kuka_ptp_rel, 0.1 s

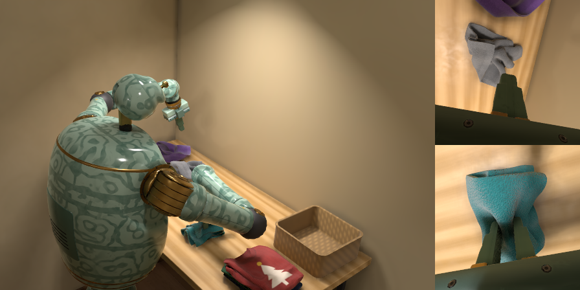R joints 65 17 -81 109 97 -120 -48, 377 -18 51, 6 1 -100, -7 -100 -1, 18. L joints 93 60 -78 80 108 -94 -47, 598 430 228, 34 0 -94, 94 -10 33, 0. Torso joints 318. Base. Camera -548 -1109 1041, 60 68 -42, 76 -64 6

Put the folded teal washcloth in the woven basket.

R: PTP_REL {A1 2.17, A2 0.33, A3 0.10, A4 1.07, A5 2.79, A6 -0.73, A7 1.38}
R: GRIP(10.0)
L: GRIP(0.5)
